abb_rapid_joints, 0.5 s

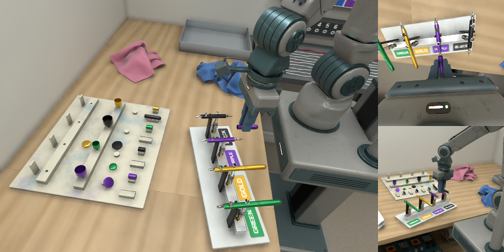R joints -19 2 20 130 -1 47 26, 324 217 952, 1 1 -100, 24 -97 -1, 11. Torso joints 453. Base. Camera 441 654 1341, 3 -72 -70, -99 -13 9
MoveAbsJ [-19.3,2.5,20.3,129.6,-0.7,47.2,26.4], vmax, fine, tool0;
g_MoveTo 10.6;
Set_torso [452.7];
Set_base [0.0,0.0,0.0];

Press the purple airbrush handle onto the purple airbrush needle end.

MoveAbsJ [-20.9,2.3,21.9,138.3,-0.8,39.0,27.9], vmax, fine, tool0;
g_MoveTo 0.0;
